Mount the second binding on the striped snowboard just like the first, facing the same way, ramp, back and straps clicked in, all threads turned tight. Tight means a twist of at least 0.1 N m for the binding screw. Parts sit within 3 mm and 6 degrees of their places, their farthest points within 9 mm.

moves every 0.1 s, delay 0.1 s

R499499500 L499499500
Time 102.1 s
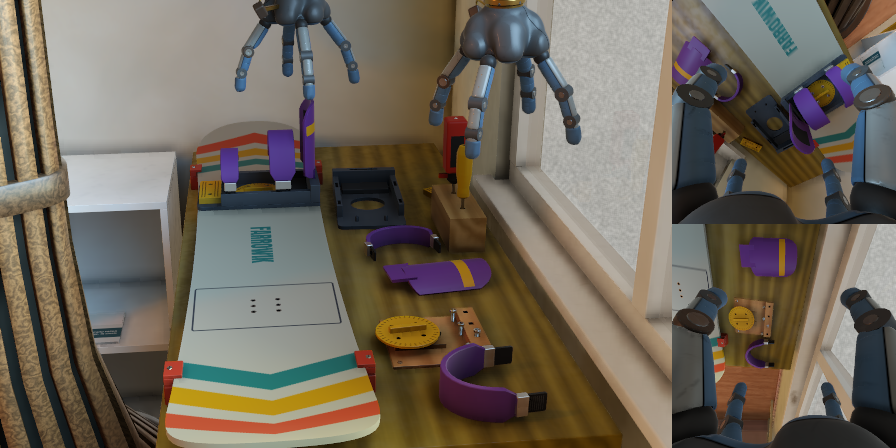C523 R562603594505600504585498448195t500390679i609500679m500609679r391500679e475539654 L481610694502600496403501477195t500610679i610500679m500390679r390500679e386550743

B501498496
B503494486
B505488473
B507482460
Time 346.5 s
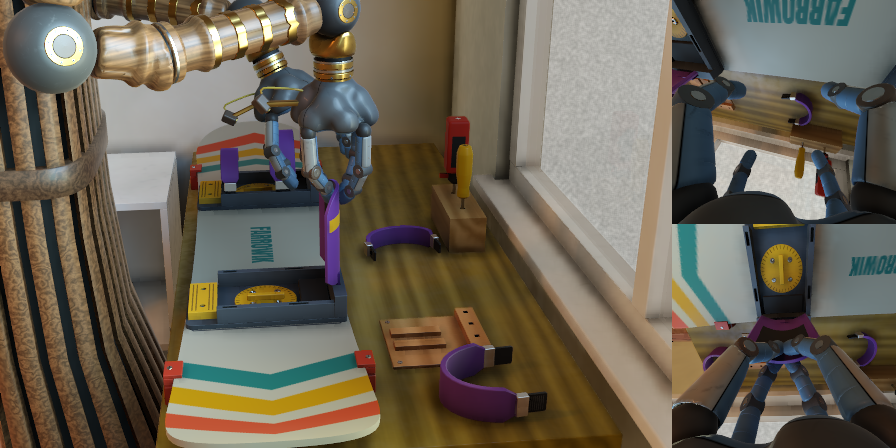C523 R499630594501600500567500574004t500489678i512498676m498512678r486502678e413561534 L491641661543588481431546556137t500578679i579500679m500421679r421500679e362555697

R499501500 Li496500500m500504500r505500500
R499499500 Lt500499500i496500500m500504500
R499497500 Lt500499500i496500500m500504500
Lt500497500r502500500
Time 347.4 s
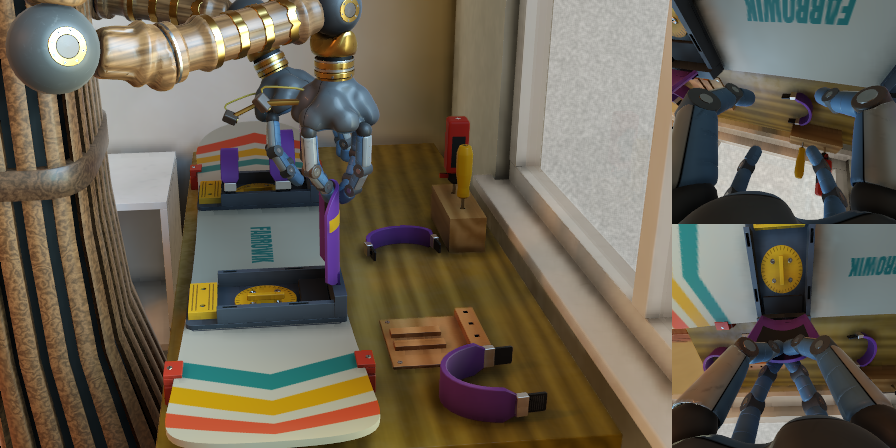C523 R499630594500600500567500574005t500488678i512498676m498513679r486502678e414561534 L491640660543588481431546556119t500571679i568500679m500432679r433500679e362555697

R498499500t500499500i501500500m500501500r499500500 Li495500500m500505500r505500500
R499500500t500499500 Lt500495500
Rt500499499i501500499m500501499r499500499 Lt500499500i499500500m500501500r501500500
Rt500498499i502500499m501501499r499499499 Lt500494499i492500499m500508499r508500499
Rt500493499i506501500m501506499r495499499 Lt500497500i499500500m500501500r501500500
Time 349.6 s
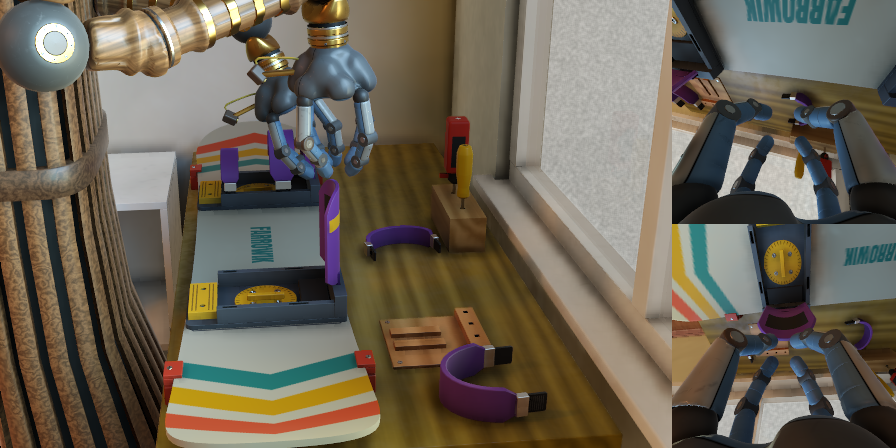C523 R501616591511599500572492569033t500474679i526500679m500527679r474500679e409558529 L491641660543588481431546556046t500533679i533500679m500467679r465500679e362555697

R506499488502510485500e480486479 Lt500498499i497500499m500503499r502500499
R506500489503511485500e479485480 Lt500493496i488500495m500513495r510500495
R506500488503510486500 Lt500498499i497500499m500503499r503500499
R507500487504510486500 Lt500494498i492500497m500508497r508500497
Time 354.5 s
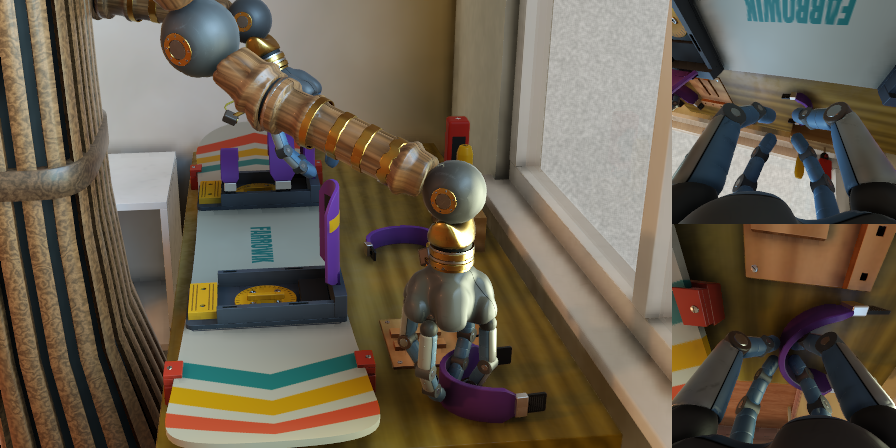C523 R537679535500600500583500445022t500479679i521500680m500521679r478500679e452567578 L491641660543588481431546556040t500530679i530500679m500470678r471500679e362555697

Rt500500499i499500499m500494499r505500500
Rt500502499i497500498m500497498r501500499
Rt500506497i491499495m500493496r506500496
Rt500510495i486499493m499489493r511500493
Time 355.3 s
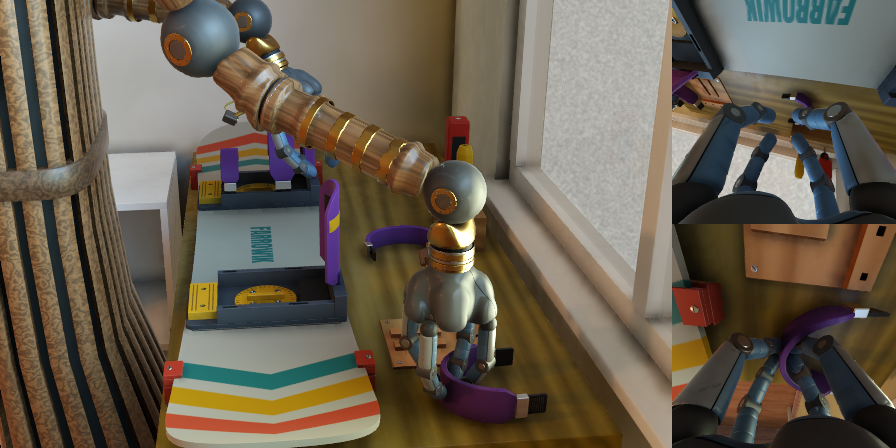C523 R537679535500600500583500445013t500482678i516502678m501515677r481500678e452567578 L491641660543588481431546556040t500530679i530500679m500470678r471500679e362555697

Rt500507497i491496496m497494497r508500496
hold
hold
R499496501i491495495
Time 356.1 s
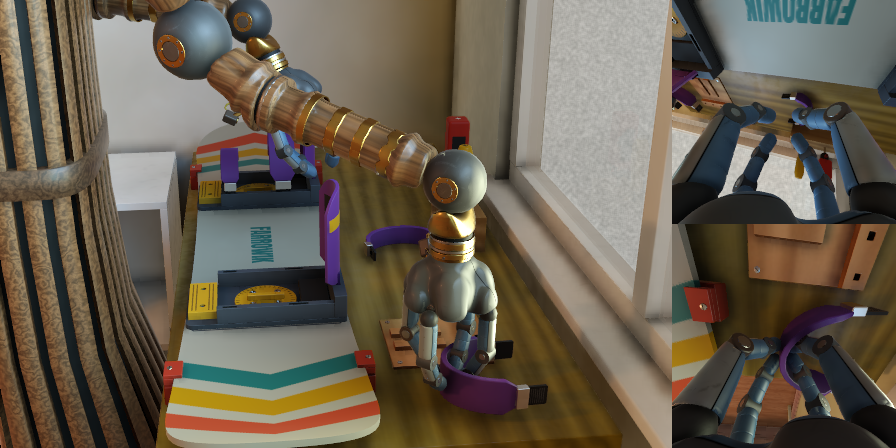C523 R537673535500600499583500445014t500482679i517501679m501516678r481500678e448568576 L491641660543588481431546556040t500530679i530500679m500470678r471500679e362555697

R499481500t500509495i488494494m496492496r511501494
R499489500t500510494i487494492m496490494r513500493
Rt500511494i486494492m495490494
hold
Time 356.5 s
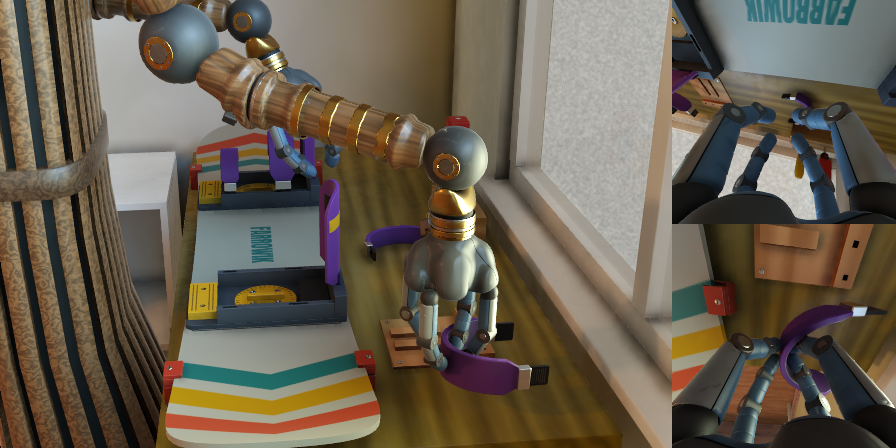C523 R537668535500600500583500445013t500482678i516501678m501515677r481500678e445568575 L491641660543588481431546556040t500530679i530500679m500470678r471500679e362555697

Rt500510495i487493493m495491495r513501493
hold
R500499501
B499500500
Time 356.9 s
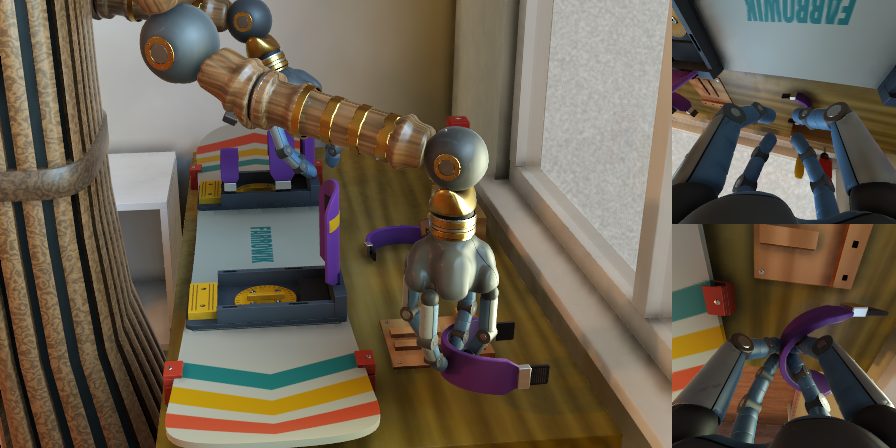C523 R537668535500600500583500445013t500482679i516501679m501515677r481500678e445568575 L491641660543588481431546556040t500530679i530500679m500470678r471500679e362555697

R500499502 B499499500
R500499503 B498498500
R501499503t500511494i487492492m495492496r514501492 B497497500
R502499503 B497497500
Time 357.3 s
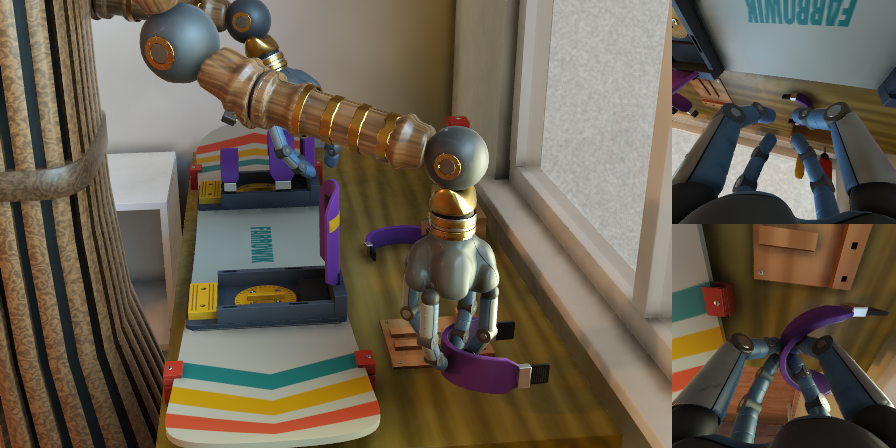C523 R537668535500600500583500445014t500482679i516501678m501515678r482500678e445568574 L490641659543588481431546556040t500530679i530500679m500470678r471500679e361555696

R502499504 B497496500
R502499505 B496496500
R503499506 B496495500
R503499507 B495495500
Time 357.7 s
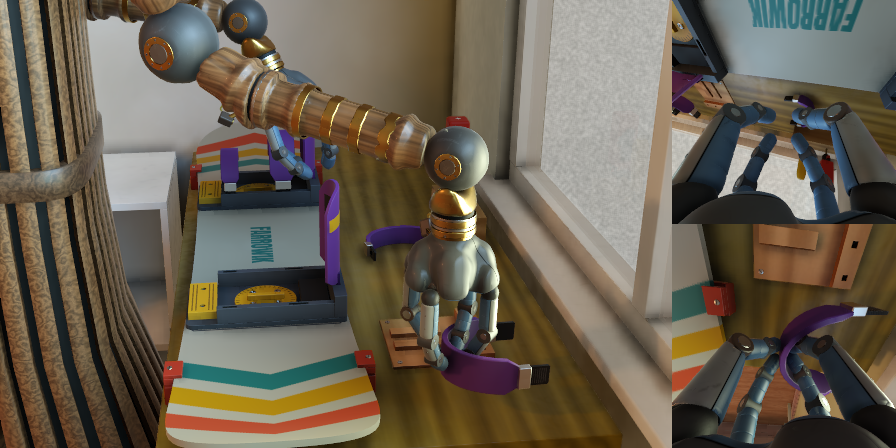C523 R537668535500600500583500445014t500482678i516501678m501515678r482500678e445568574 L489641658543588481431546556040t500530679i530500679m500470678r471500679e360555694

R504499507m494492496 B495494500
R504499507 B494494500
R504498508 B494493500
R504499508 B493493500
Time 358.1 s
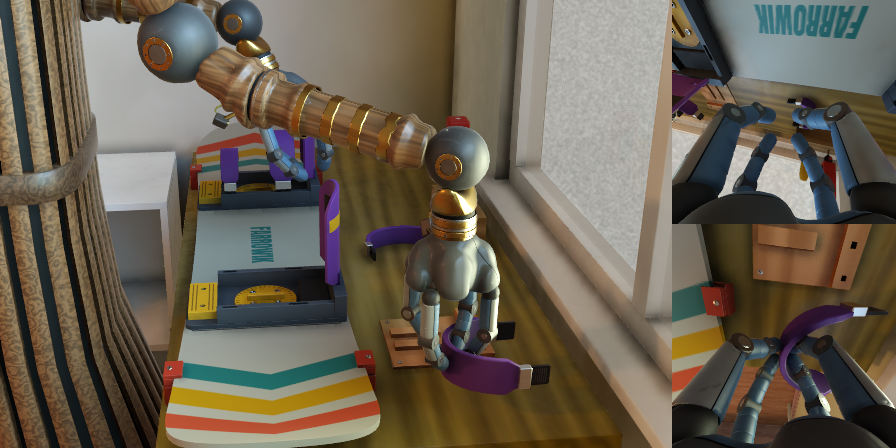C523 R537668535500600500583500445014t500482678i516501678m501515678r482500678e445567572 L486641654543588481431546556040t500530679i530500679m500470678r471500679e357555691

R505499509 B493492500
R506499510 B492492500
R506499510i488492493m493492496r514502492 B492491500
R506499510 B492491500
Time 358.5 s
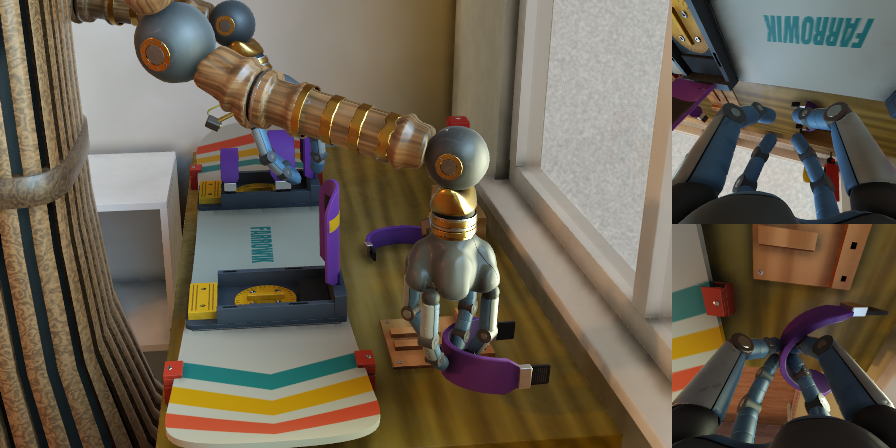C523 R537668535500600500583500445014t500482678i516501678m501516678r482500678e444567570 L483641651543588481431546556040t500530679i530500679m500470678r471500679e354555687

R506499510 B492491500
R507499511 B491490500
R507498512 B490490500
R507498512 B490490500
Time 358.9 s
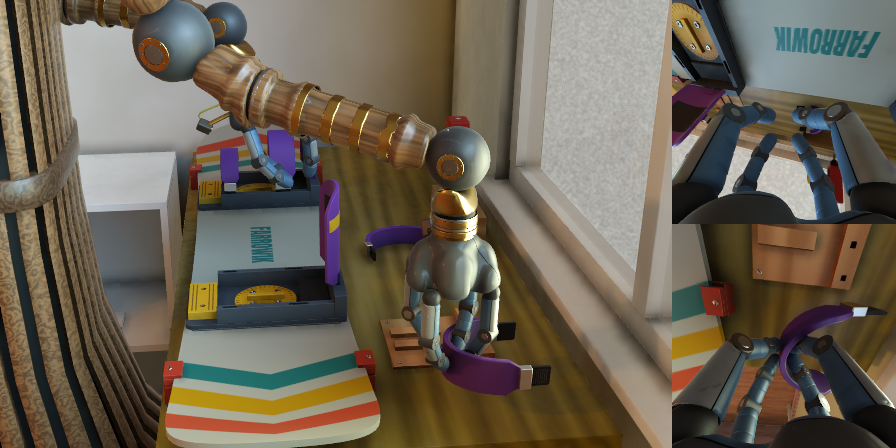C523 R538668535500600500583500445014t500482678i516501678m501516678r482500678e444566568 L480641646543588481431546556040t500530679i530500679m500470678r471500679e351555682

R507499512 B490489500
R508499513e509496510 B490489500
R508499513e509496511 B490489500
R508499514 B490488500
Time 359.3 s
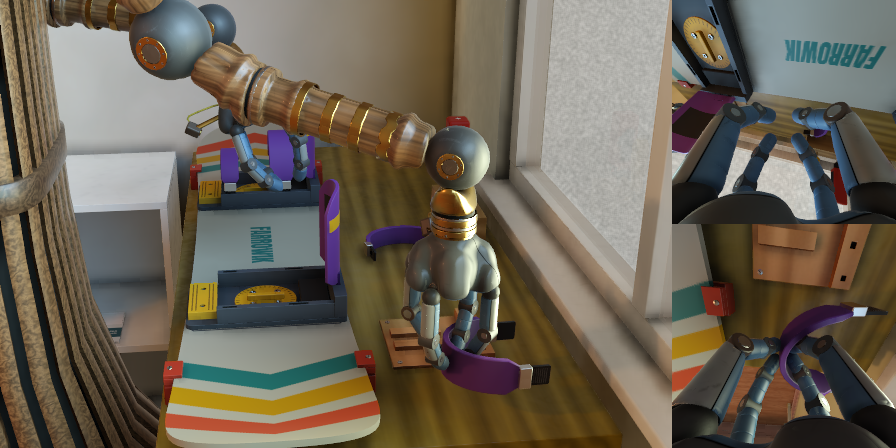C523 R537668535500600500584500445014t500482678i516501678m501516678r482500678e444564567 L476641641543588481431546556040t500530679i530500679m500470678r471500679e347555677

R509499514 B489488500
R508499512 B489488501
R508499513 B489488500
R508498514 B488488500
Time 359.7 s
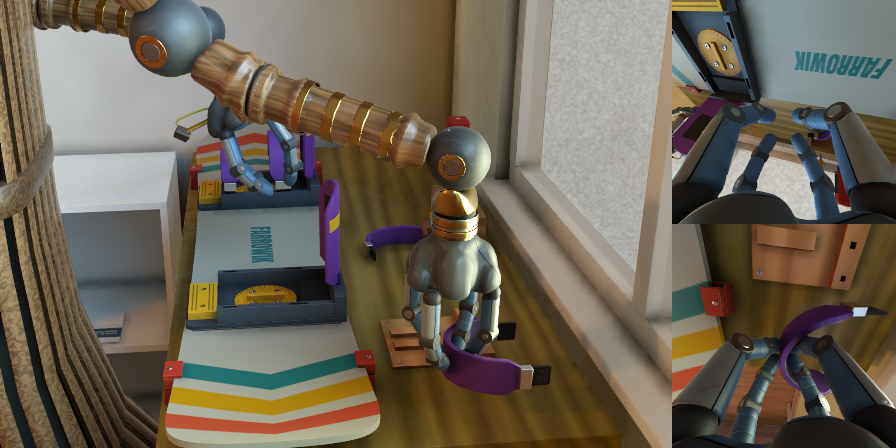C523 R538668535500600500583500445014t500482678i516501678m501516678r482500678e444563564 L472641635543588481431546556040t500530679i530500679m500470678r471500679e342555671

R509499514 B488488500
R509499515 B489487500
R509498514500500499500 B489487500
R509499514 B488488500
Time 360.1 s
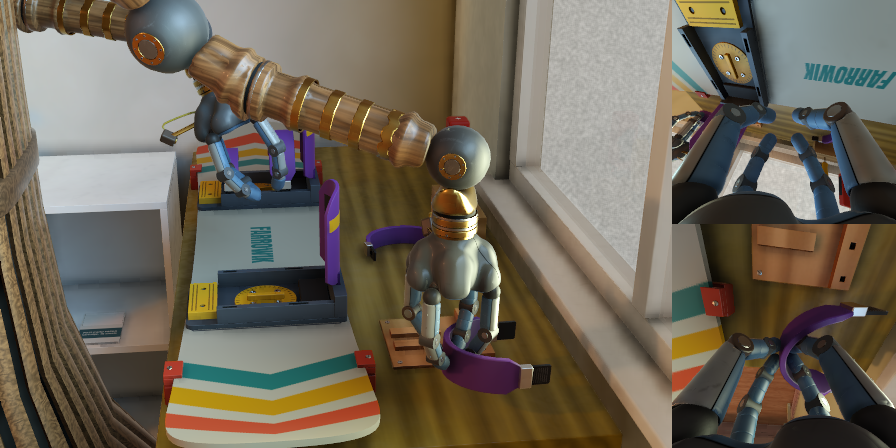C523 R538668535500600500584500445014t500482678i516501678m501516678r482500678e443561560 L467641629543588481431546556040t500530679i530500679m500470678r471500679e338555665

R509499514 B488488500
R508499514 B488487500
R509498514 B488487500
R509499514 B489488500
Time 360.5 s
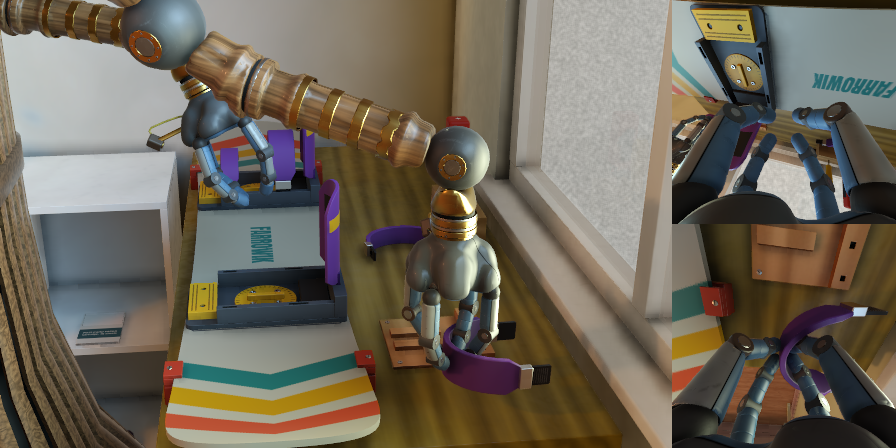C523 R538668535500600500584500445014t500482678i516501678m501516678r482500678e443559557 L462641623543588481431546556040t500530679i530500679m500470678r471500679e333555659

R509499514 B489488500
R509499514 B489488500
R508499514 B489488500
R508498514 B489488500
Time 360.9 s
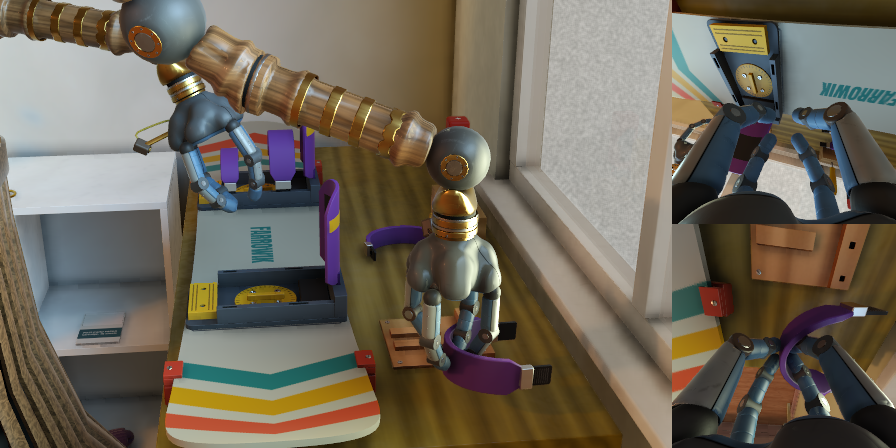C523 R538668535500600500583500445014t500482678i516501678m501516678r482500678e444556553 L458641617543588481431546556040t500530679i530500679m500470678r471500679e329555653

R508498513 B489488501
R508499512t500512493 B489488500
R508499513 B489489500
R507499512 B490489500
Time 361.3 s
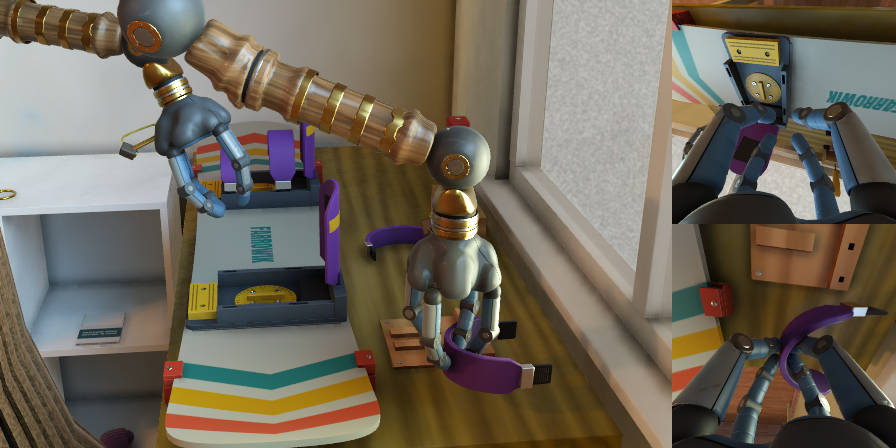C523 R538668535500600500584500445013t500483678i516501678m501516678r482500678e444553549 L454641611543588481431546556040t500530679i530500679m500470678r471500679e324555648

R508498513 B490489500
R507499512 B490489500
R507499510 B491490500
R506498510 B491491500
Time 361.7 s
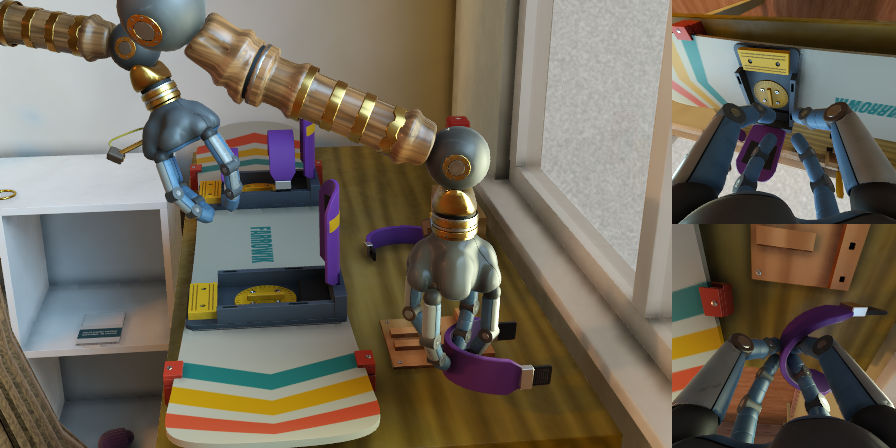C523 R538668535500600500584500445013t500483678i516501678m501516678r482500678e445550545 L449641606543588481431546556040t500530679i530500679m500470678r471500679e321555642

R506498511 B491491500
R506498511 B492491500
R506498509 B492491500
R505499508 B492492500
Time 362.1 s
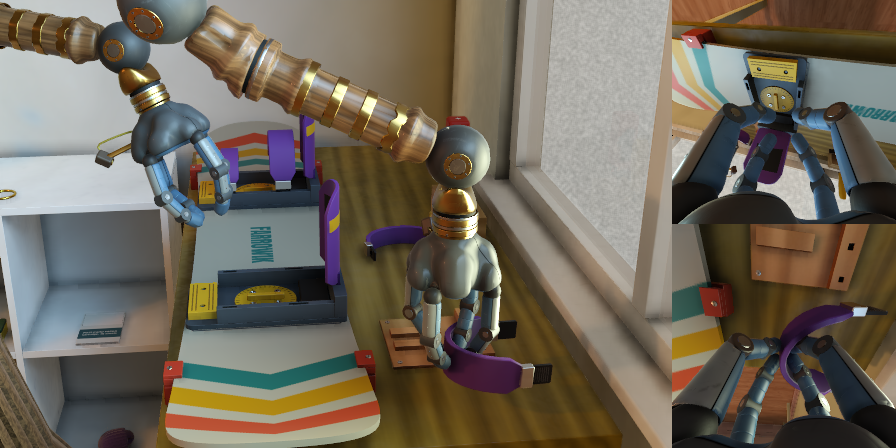C523 R538668535500600499584500445013t500483678i516501678m501516678r482500678e446547541 L446641602543588481431546556040t500530679i530500679m500470678r471500679e317555638

R505499509 B493492500
R504499508 B494493500
R505499507 B494493500
R504498507 B494494500
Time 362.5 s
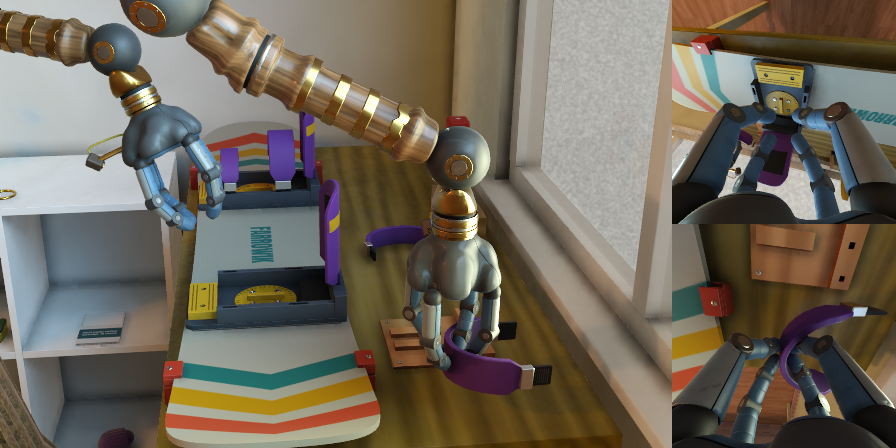C523 R538668535500600500584500445013t500483678i516501678m501516678r482500678e448544537 L444641598543588481431546556040t500530679i530500679m500470678r471500679e315555634

R503498506 B494494500
R503499506 B495495500
R503498506 B496495500
R502498504 B496496500
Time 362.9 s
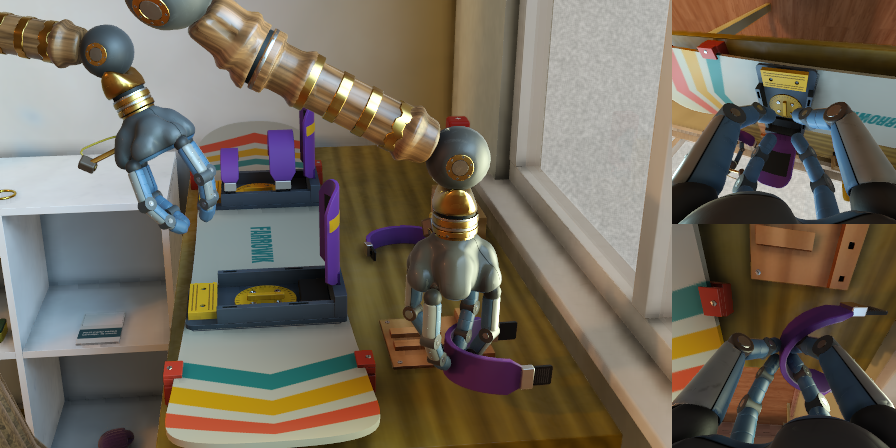C523 R538668536500600500584500445013t500483678i516501678m501516678r482500678e450541533 L442641596543588481431546556040t500530679i530500679m500470678r471500679e313555632

R501499503 B497496500
R501499503 B497497500
R501498503 B498497501
R500498503 B498498500
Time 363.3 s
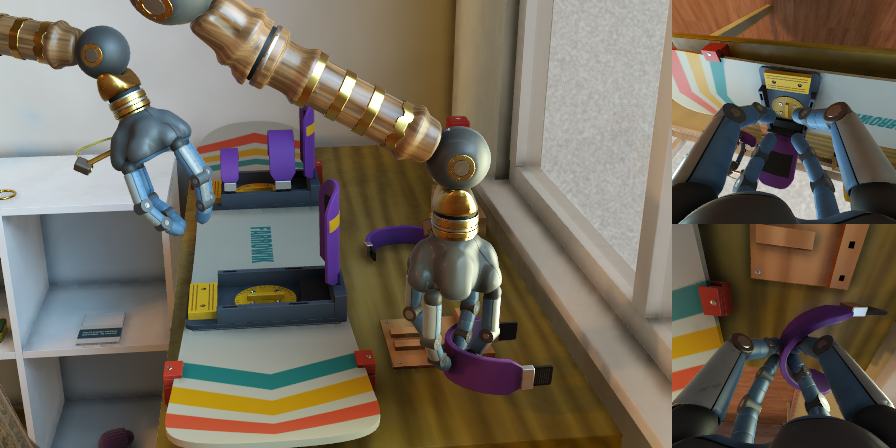C523 R538668535500600500584500445013t500483678i516501678m501516678r482500678e451539531 L441641594543588481431546556040t500530679i530500679m500470678r471500679e311555630

hold
R499499500
R499499500
hold
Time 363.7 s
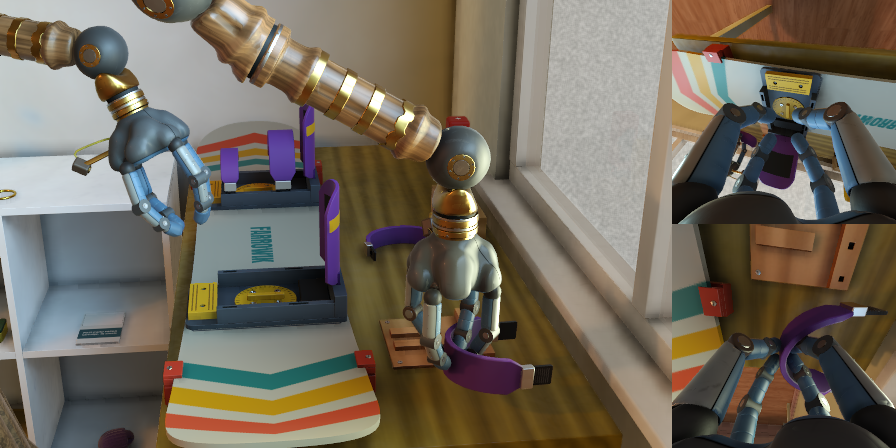C523 R538668536500600500584500445013t500483678i516501678m501516678r482500678e452539530 L441641594543588481431546556040t500530679i530500679m500470678r471500679e311555630

hold
hold
R496496500500498499500 L503499505500498500500
R494494500500495499500 L507499512501497499500
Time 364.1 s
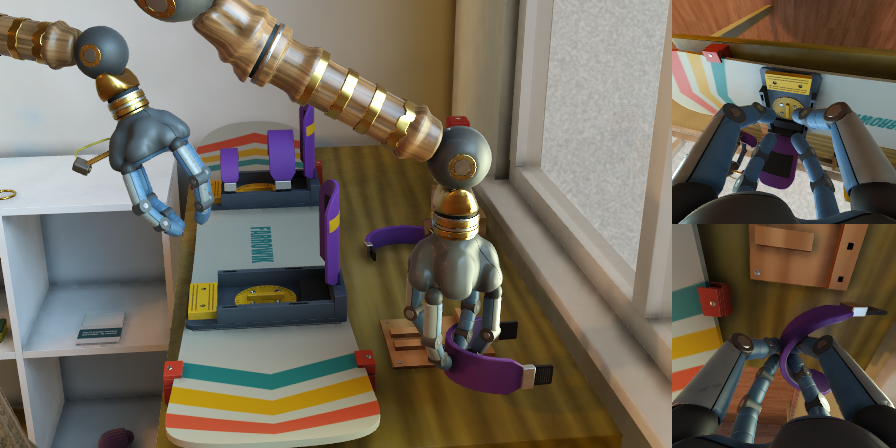C523 R538667536501600500585499447013t500483678i516501678m501516678r482500678e450540532 L442640596544588482430546555040t500530679i530500679m500470678r471500679e311555630

R491491501500492498500 L513500521502495499500
R490488502500488497500 L518500528502492499500
R487486502499485497500 L524499535502490499500
R486484502499483496500 L528499540502488498500
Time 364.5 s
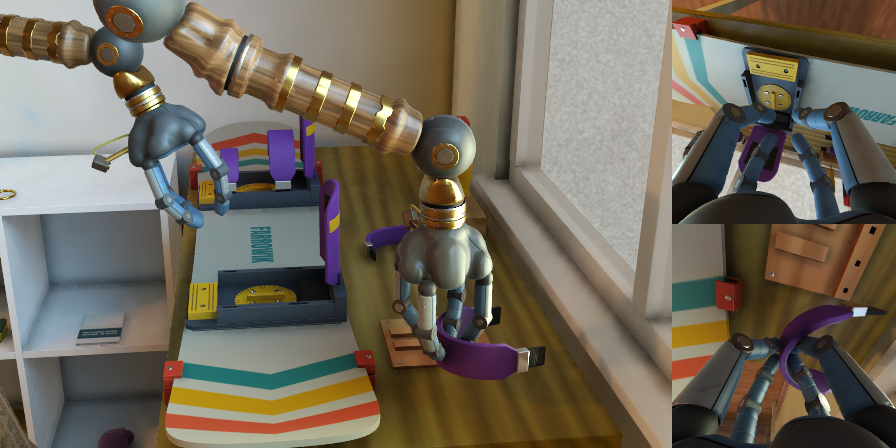C523 R534663537504600499592496462013t500483678i516501678m501516678r482500678e436548537 L450641607547588489425546548040t500530679i530500679m500470678r471500679e316557627

R485484502500482496500 L529499542502488498500
R485483502500482496500 L529499543502488498500
R485483502499483496500 L529499542502488499500
R485484502499483496500 L529499543501488499500
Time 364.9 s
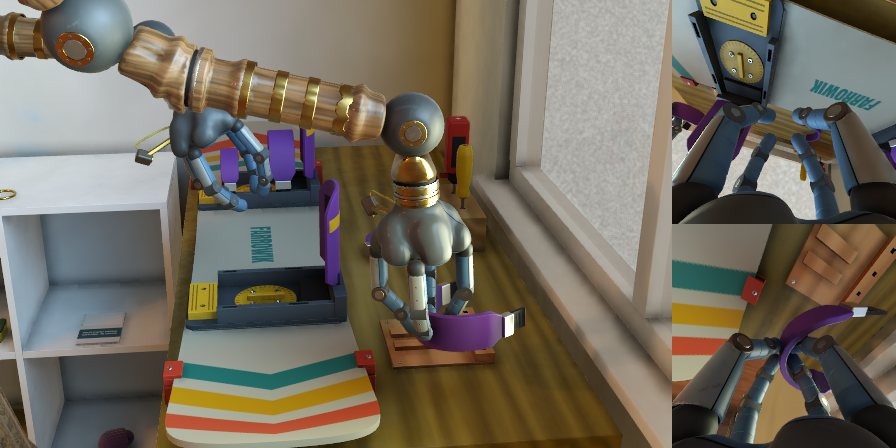C523 R528655538511599500599489488013t500483678i516501678m501516678r482500678e420557536 L465641626550587500419547535040t500530679i530500679m500470678r471500679e327562625

R485484502499482496500 L529499543500489500500
R485484501498482496500 L529499543500489501500
R485484502498482497500 L530498543500489501500
R485484502498483497500 L529498541499490501500
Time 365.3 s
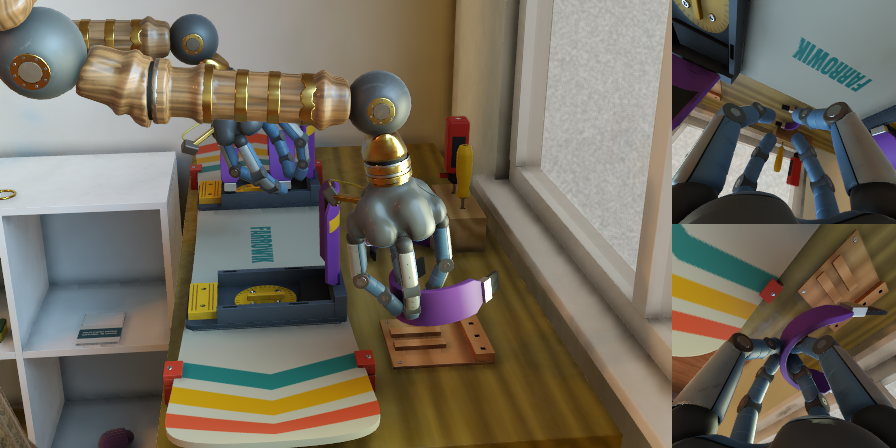C523 R522648539517599500597483516013t500483678i516501678m501516678r482500678e408563529 L479641645548587507414546520040t500530679i530500679m500470678r471500679e343567624

R485484502498483496500 L525498537499491501500
R484484501497482496500 L520498531500493501500
R484484501497482496500 L514498523500495501500
R485484501497483496500 L509499514500496501500
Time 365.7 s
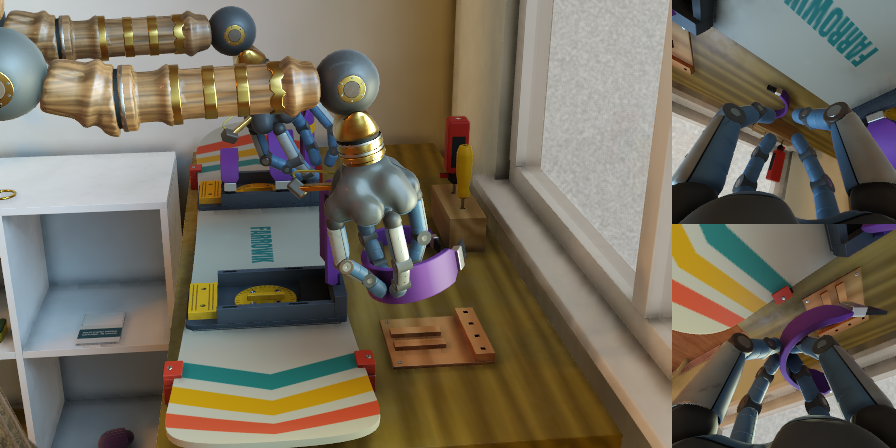C523 R516641541523597501588479542013t500483678i516501678m501516678r482500678e397567520 L490640659546588511411545510040t500530679i530500679m500470678r471500679e356569626

R485484502497483496500 L504499507
R485484501497483496500
R485484502496483496500
R485484502496484496500
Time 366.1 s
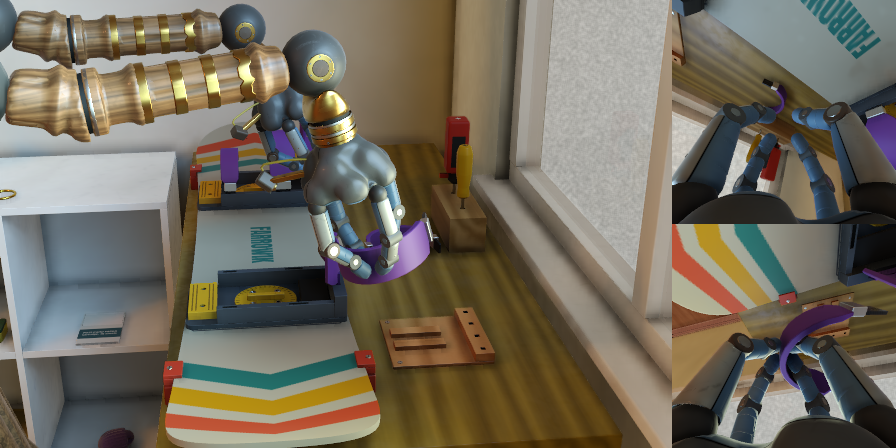C523 R509633543529596502570477567013t500483678i516501678m501516678r482500678e390569511 L491640661545588512411544508040t500530679i530500679m500470678r471500679e358569626

R485484501496484496500
R486484501496483496500
R486483502495483496500
R485483502495484495500
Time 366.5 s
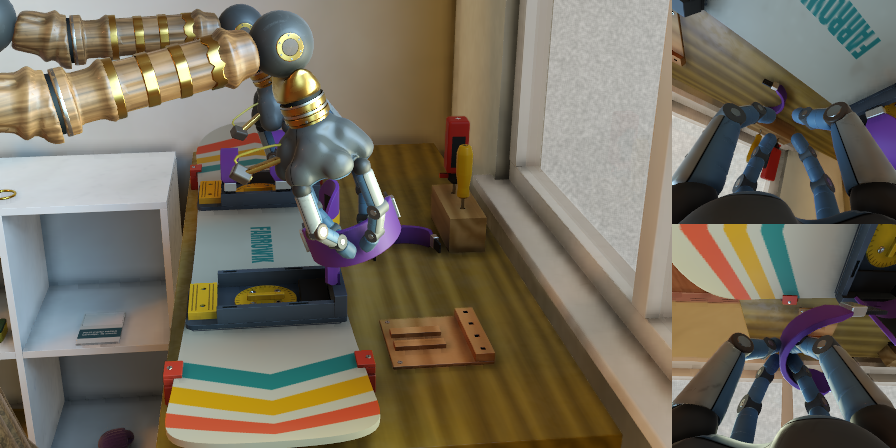C523 R504626543534594502552479583013t500483678i516501678m501516678r482500678e384569503 L491640660545588512411544508040t500530679i530500679m500470678r471500679e358569626

R485484502495484495500e492499479
R485484502494483496500e494499479
R485484502494483496500
R485484502494484495500t501512493m492491495r514501493
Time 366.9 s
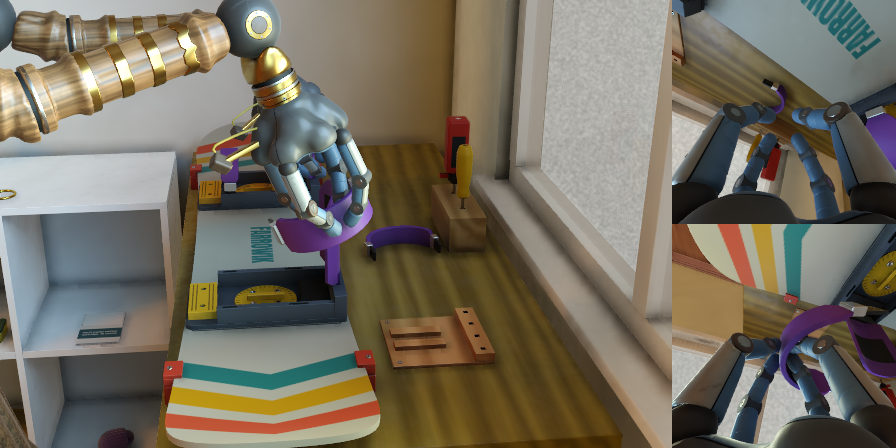C523 R498619545540592503528485595013t500483678i516501678m501516678r482500678e380569493 L491640660545588512411544508040t500530679i530500679m500470678r471500679e358569626

R485485502494485495500
R484486503494485495500
R484488505493485494500
R483491508493485492500
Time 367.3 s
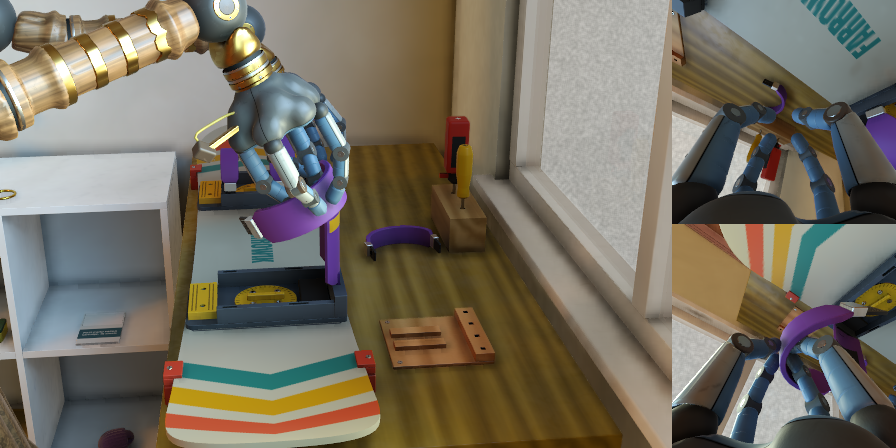C523 R492613547546589503504494600013t500483678i516501678m501516678r482500678e376567483 L491640660545588512411544508040t500530679i530500679m500470678r471500679e359569626

R482495511494486491500
R481498513494487490500
R481500514494487489500
R481500514493488489500
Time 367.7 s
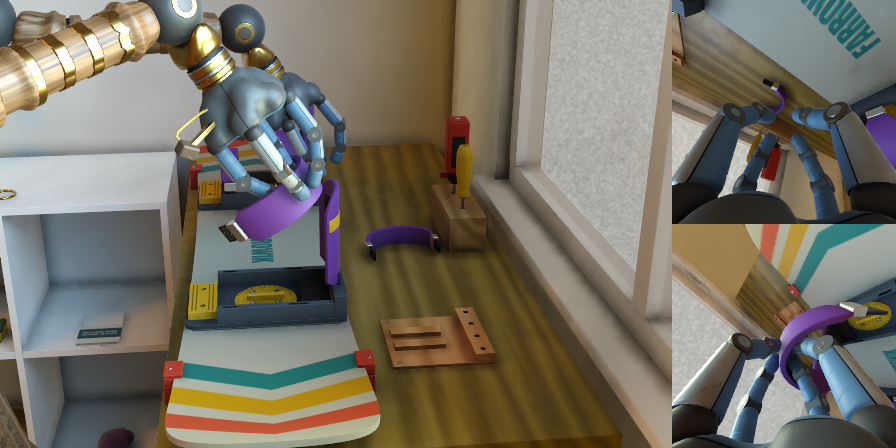C523 R485612553558581505483506598013t500483678i516501678m501516678r482500678e374564473 L491640660545588512411544508040t500530679i530500679m500470678r471500679e359569626

R481500515493488489500
R481500516493488489500
R481501514492489489500e506495488
R481500515491490488500
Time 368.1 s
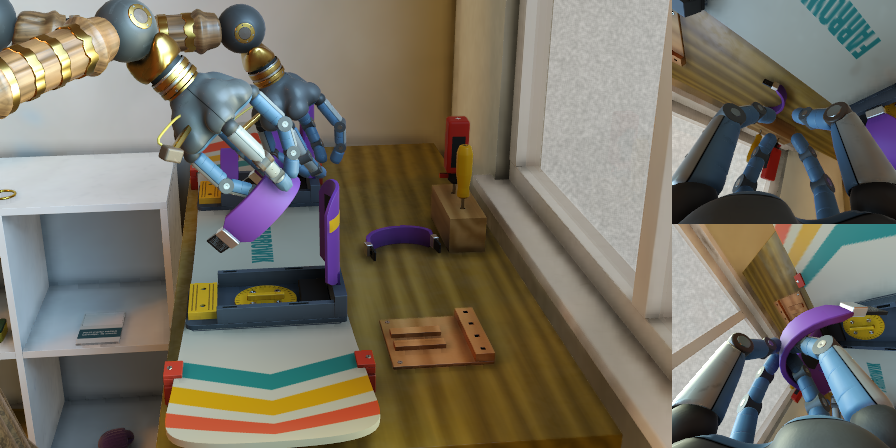C523 R476612561571570506467526591013t500483678i516501678m501516678r482500678e374562466 L491640660545588512411544508040t500530679i530500679m500470678r471500679e359569626

R481501515491490488500
R481501515491490488500
R481500515490491488500
R482501514490491488500
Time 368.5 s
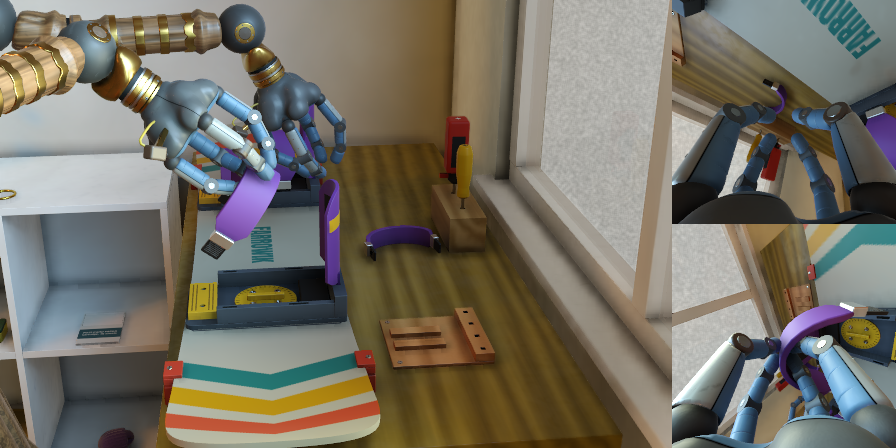C523 R470612567580559507461544581013t500483678i516501678m501516678r482500678e377561465 L491640660545588512411544508040t500530679i530500679m500470678r471500679e359569626

R484503515490492488500
R488506516491494488500
R495510518494495486500
R503515519496496485500
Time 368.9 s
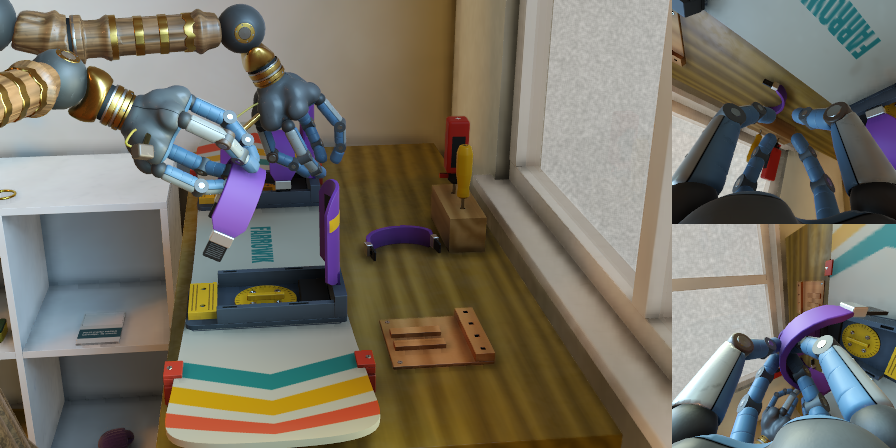C523 R467615576591541509465563569013t500483678i516501678m501516678r482500678e379563470 L491640660545588512411544508040t500530679i530500679m500470678r471500679e359569626

R510520522499498484500
R516524523501499483500
R518527522502500483500
R519527521503500484500
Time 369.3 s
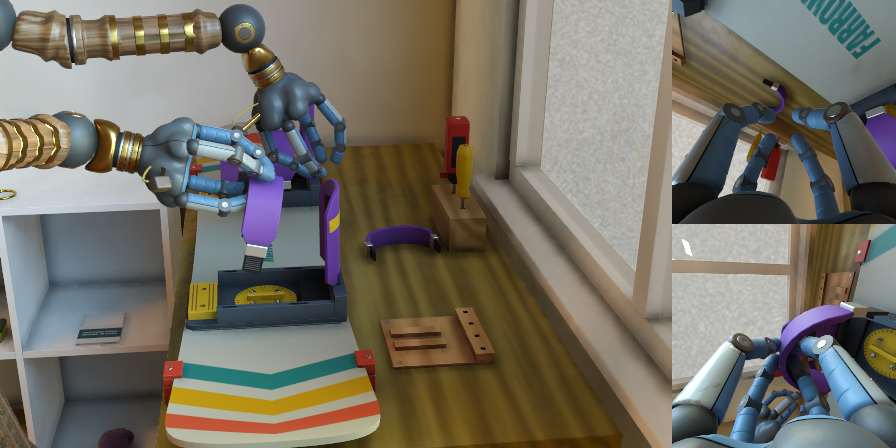C523 R474624585598519509480570568013t500483678i516501678m501516678r482500678e381567486 L491640660545588512411544508040t500530679i530500679m500470678r471500679e359569626

R516526518503499487500
R513524513502499490500
R508520508501500494500
R504515504501500497500
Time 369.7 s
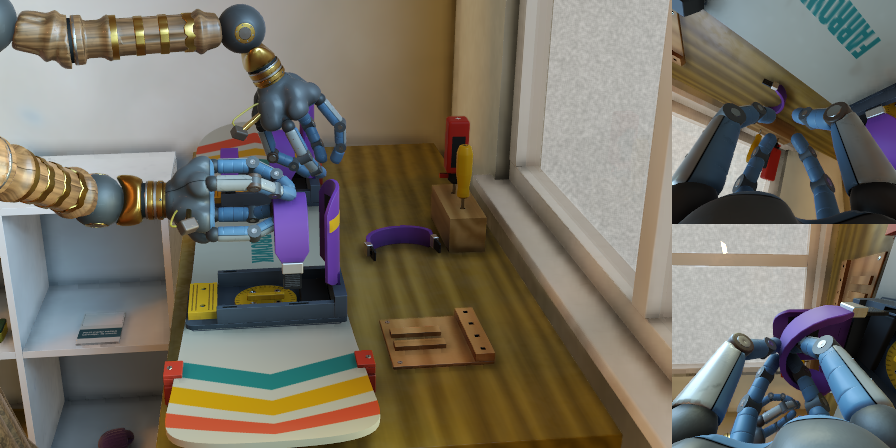C523 R480634592599501511492571570013t500483678i516501678m501516678r482500678e382569506 L491640661545588512411544508040t500530679i530500679m500470678r471500679e359569626

R502509501
R501504499
R500501498
R499500498
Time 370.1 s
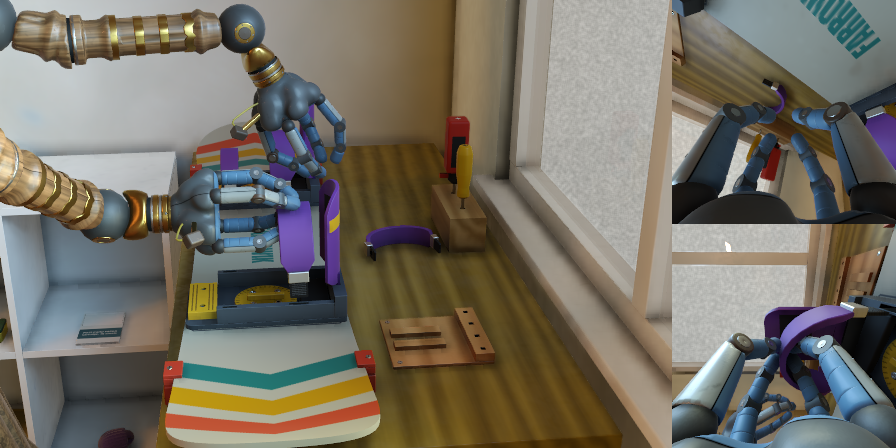C523 R481636592599501511492571570013t500483678i516501678m501516678r482500678e382569510 L491640661545588512411544508040t500530679i530500679m500470678r471500679e359569626

hold
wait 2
Rt501512493m492492495r515501491
R500499498 L500499498
R500499497 L500499497
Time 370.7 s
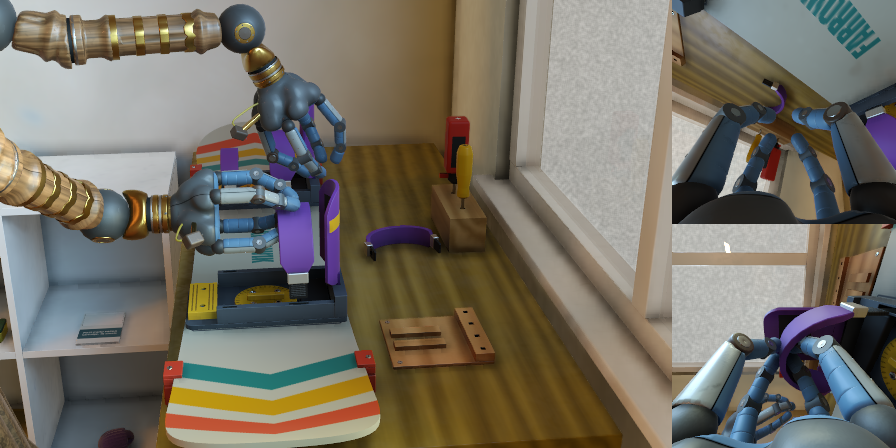C523 R481637592599501511492571570013t500483678i516501678m501516678r482500678e382569509 L491640660545588512411544508040t500530679i530500679m500470678r471500679e359569626

hold
hold
hold
R499501499500501500500
R499502499
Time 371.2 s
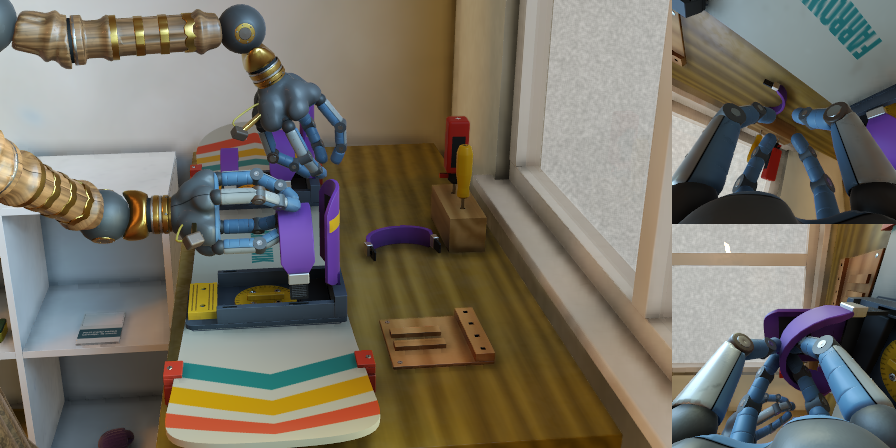C523 R481637591599501510492571570013t500483678i516501678m501516678r482500677e382569509 L491640660545588512411544508040t500530679i530500679m500470678r471500679e359569626

R499503499500501500500
R499504499500501500500
R499503500
R499502500
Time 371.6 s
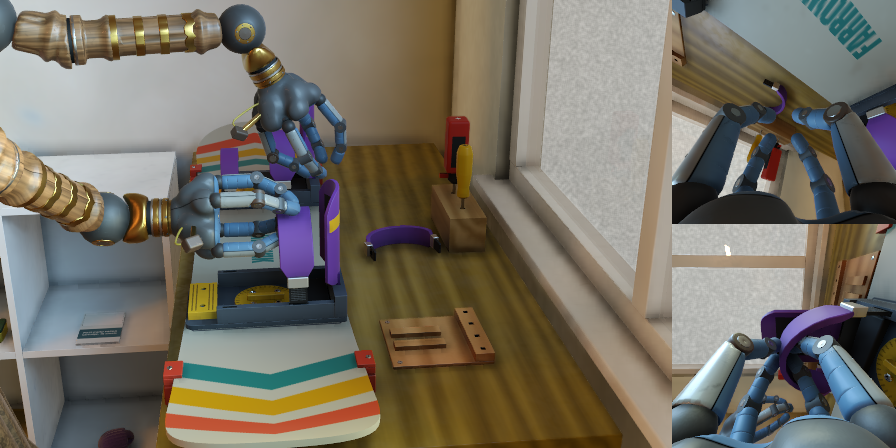C523 R481638591600501509493571570013t500483678i516501678m501516678r482500677e382569512 L491640660545588512411544508040t500530679i530500679m500470678r471500679e359569626

R499502499
hold
R499500499
hold
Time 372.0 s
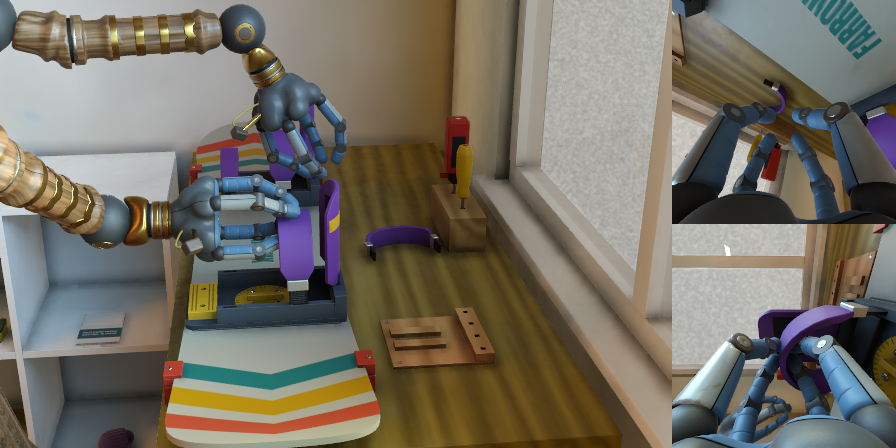C523 R481639591600501509493571570013t500483678i516501678m501516678r482500677e382569512 L491640660545588512411544508040t500530679i530500679m500470678r471500679e359569626

hold
R499501499t501516490i483491490m492487492r519501489
R499504499t501525483i470492479m493473482r532501478
R499507499t501533475i459493466m493462470r542501466
R499508500t501533475i459492466r542501465
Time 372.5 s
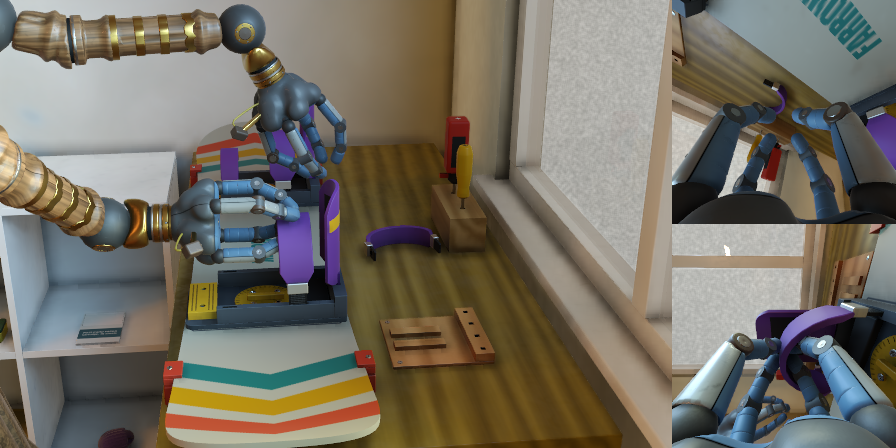C523 R481641591600501509493571570011t500484677i515502677m501514677r483500677e382569514 L491640660545588512411544508040t500530679i530500679m500470678r471500679e359569626

R499508500t501532475
R499507499i460491467r541502466
R499506499t501531476
R499507498
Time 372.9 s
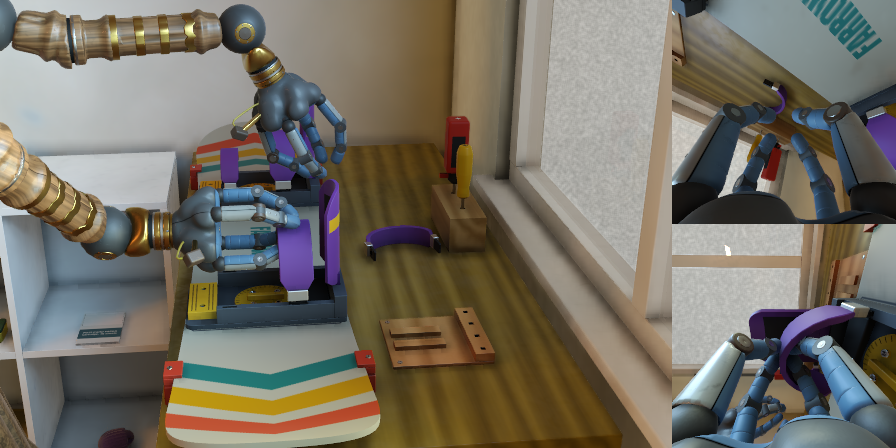C523 R481644591600501509493571570010t500484677i515501677m501513676r484499676e383568519 L491640660545588512411544508040t500530679i530500679m500470678r471500679e359569626

R499508497t501532476i461491468m492465472
R498508497t500530479i459499466m499462468r540502468 L500499499
R498508497
R499508497
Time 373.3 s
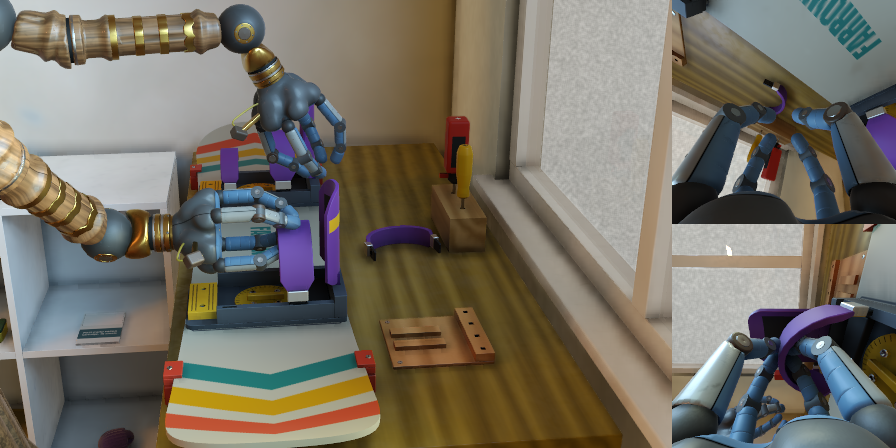C523 R481644592600500509494571570010t500482678i512501676m502511676r484497676e383568520 L491640660545588512411544508040t500530679i530500679m500470678r471500679e359569626

hold
hold
R497504496
R497501496
